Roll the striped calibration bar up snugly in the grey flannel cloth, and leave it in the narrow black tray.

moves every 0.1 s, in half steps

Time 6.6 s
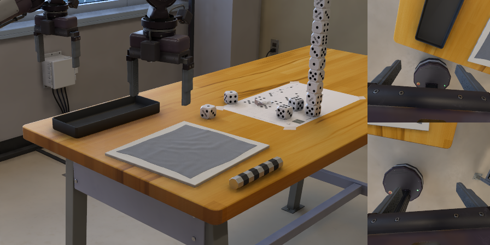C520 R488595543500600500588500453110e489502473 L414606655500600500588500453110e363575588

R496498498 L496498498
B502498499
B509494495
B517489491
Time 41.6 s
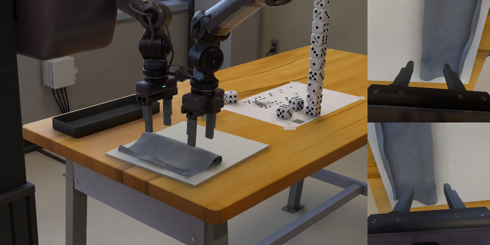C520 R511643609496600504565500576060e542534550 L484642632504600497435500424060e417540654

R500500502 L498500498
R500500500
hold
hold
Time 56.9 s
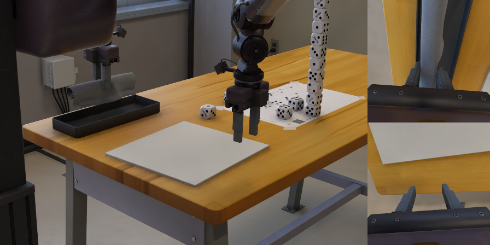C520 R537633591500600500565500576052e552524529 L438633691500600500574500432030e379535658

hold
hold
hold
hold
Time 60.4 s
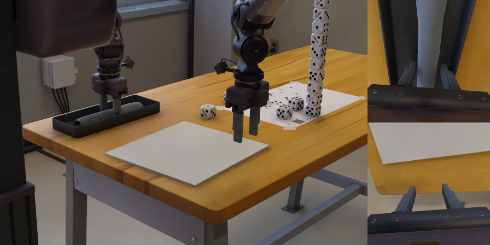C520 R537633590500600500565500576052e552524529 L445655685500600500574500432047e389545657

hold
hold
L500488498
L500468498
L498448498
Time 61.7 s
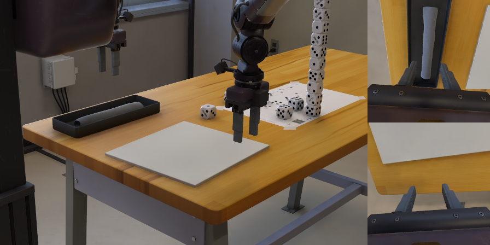C520 R537633590500600500565500576052e552524529 L444620685500600500574500432047e379529659

hold
hold
hold
L500498496
L502498496
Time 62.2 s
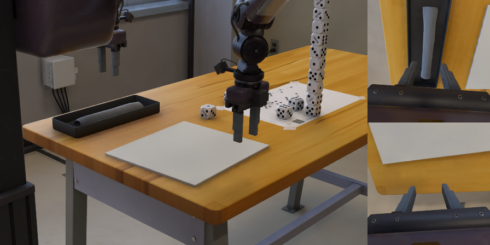C520 R537633590500600500565500576052e552524529 L445620686500600500574500432047e379529659

hold
hold
hold
hold
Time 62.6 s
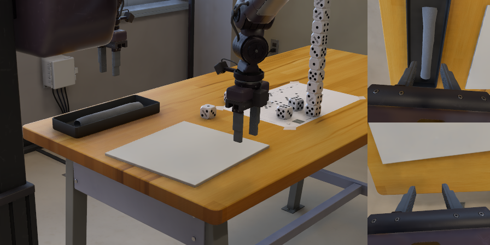C520 R537633590500600500565500576052e552524529 L445620685500600500574500432047e380529659

hold
hold
hold
hold
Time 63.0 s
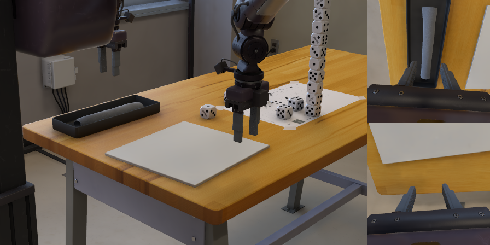C520 R537633590500600500565500576052e552524529 L445620685500600500574500432047e379529659

done
